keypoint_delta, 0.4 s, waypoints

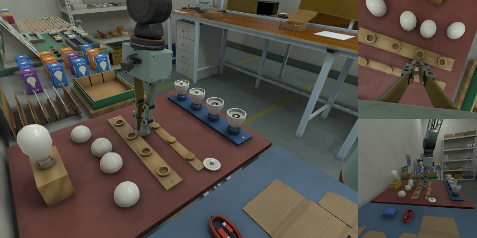R -115 401 553, -13 99 -9, -74 -4 67, 11. Base. Camera 436, 0 57 82, 100 0 0

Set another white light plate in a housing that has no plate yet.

R502496501496500503503501497
